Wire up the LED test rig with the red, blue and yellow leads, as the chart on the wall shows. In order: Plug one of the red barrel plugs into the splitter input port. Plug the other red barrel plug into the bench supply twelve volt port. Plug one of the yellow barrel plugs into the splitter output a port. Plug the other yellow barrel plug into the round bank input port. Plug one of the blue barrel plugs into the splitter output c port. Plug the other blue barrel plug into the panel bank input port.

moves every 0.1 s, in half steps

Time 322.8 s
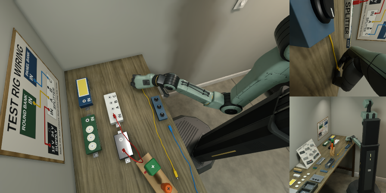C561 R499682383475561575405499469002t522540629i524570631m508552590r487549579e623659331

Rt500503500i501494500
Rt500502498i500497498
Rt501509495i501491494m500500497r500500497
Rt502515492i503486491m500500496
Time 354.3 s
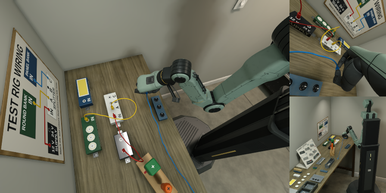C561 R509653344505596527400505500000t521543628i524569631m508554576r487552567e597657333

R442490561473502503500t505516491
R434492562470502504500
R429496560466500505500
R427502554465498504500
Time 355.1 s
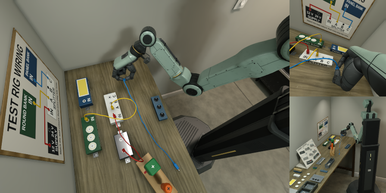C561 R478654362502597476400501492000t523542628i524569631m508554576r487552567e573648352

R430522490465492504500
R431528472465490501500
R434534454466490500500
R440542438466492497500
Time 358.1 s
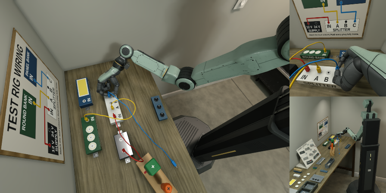C561 R458671346507579439401496484000t523542628i524569631m508554576r487552567e561640356

R501508498500500500500
R501510498t503523487
R500514497
R500518497
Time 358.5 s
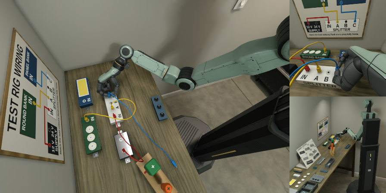C561 R458672346507579439401496484000t523542628i525569631m508554576r487552567e561640356

R500520497
R500524497
R500526497
R500524497
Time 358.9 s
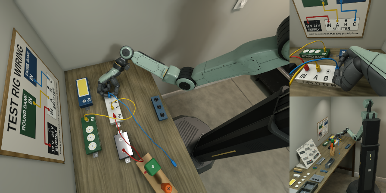C561 R458673346507579439401496484000t524542628i525569631m508554576r487552567e561640356

R500528497
R498502499
hold
Ri504478485
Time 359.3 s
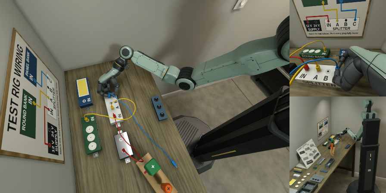C561 R458673346507579439401496484000t524542628i525569631m508554576r487552567e561641356

hold
hold
hold
R501502496
R501500496
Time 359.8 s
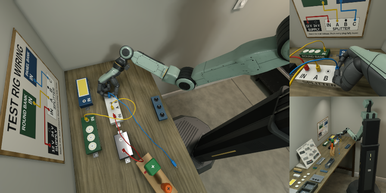C561 R458673346507579439401496484000t524542628i525569631m508554576r487552567e562641356

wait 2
Rt501512494i502488493
R500502497t501500500i500499500
Rt500499500i500501500
hold
R500498500t500499500i500501500
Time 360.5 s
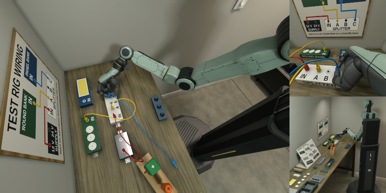C561 R458673346507579439401496484002t523541628i525570631m508554576r487552567e562641356

R499488504t500499500i500501500
R498466509504498501500t500495501i499505500m500500501r500500501
R498442509506494502500t500491500i499509499m500499506r500498505
R503416497509492502500t499494500i499506499m500498509r500499506
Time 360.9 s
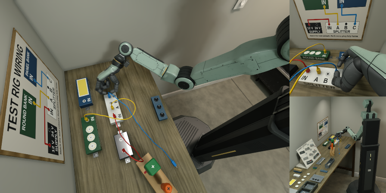C561 R458666347508580441402496482010t523536629i524575631m508553578r487551569e560639357

R512402484510490501500t499499500m500498509r500499506
R527404465510490504500m500500507r500499506
R543416453510490504500r500498505
R562440440510490504500r500498504
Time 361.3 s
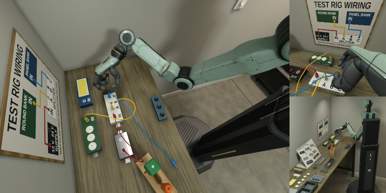C561 R463646341509585448403495475012t522534629i524578630m508552588r487549577e558639355

R576462433507490504500m500500501
R584488430505492504500
R586506431503494503500
R587520433503494500500
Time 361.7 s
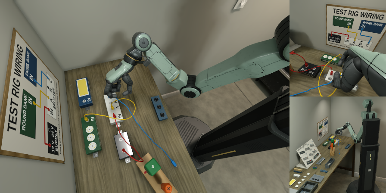C561 R481642327508588454405493470011t522535629i524578630m508552589r487548579e569647347

R586528434503496500500
R583534434501496498500
R580538435501496498500
R579540433
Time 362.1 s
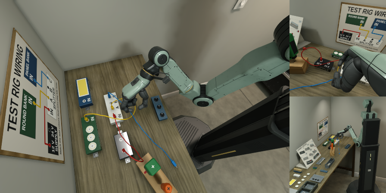C561 R499649312509589456406493468011t522535629i524578630m508552589r487548579e587655339

R577540432501496498500
R576540433501496498500
R574542432501496498500
R571542430503496500500
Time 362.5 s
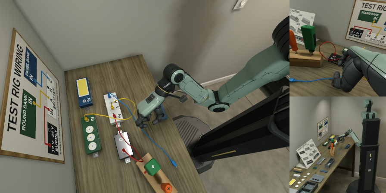C561 R516658297510590458406494465011t522535629i524578630m508552589r487548579e607659333

R570540428504496498500
R568538424503496497500
R567536423503496497500
R561534423504496498500
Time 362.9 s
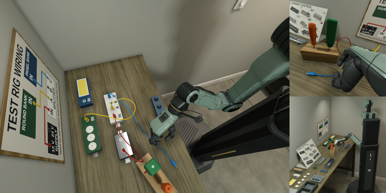C561 R531667281513591462407497463011t522535629i524578630m508552589r487548579e623659335

R554532425504494498500
R540528442504494498500
R523522461504496498500
R509514481501498498500
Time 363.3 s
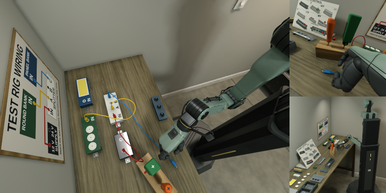C561 R540673268515593466409500459011t522535629i524578630m508552589r487548579e627658339

R502508494
hold
hold
hold
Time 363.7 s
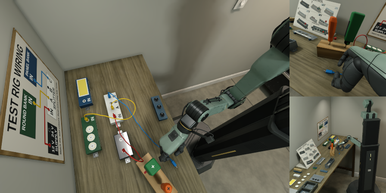C561 R541674267515593466409500459011t522535629i524578630m508552589r487548579e627658339

R505504488494492498500
R510508477491482495500
R510518477488478492500
R509528481487476491500
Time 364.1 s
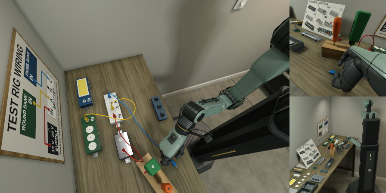C561 R543676263522590463414500449011t522535629i524578630m508552589r487548579e625658338

R505532488488480492500
R500532494491488495500
R501528498496494499500
R503520500
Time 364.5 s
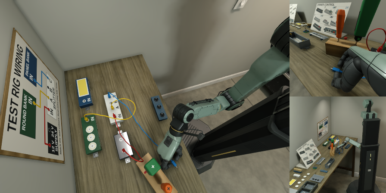C561 R543683261530587460420500440011t522535629i524578630m508552589r487548579e625658337

R500514500
R499508502
hold
R500504500
Rt498500500
